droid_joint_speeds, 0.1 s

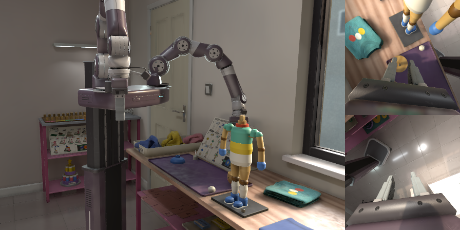R joints 40 14 16 119 1 30 96, 305 -393 447, 0 0 -100, 68 -73 0, 45. L joints 30 50 40 66 46 35 44, 465 316 243, 17 -37 -91, -91 -42 0, 31. Torso joints 990. Base. Camera 988 -1162 606, -52 84 -15, 85 53 1

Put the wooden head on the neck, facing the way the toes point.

[0.01, 0.00, 0.00, 0.00, 0.00, 0.00, -0.01, 0.52, 0.10, 0.67, -0.05, -0.51, 0.13, -0.07, -0.18, 0.67, 0.000, 0.000, 0.000, 0.00]
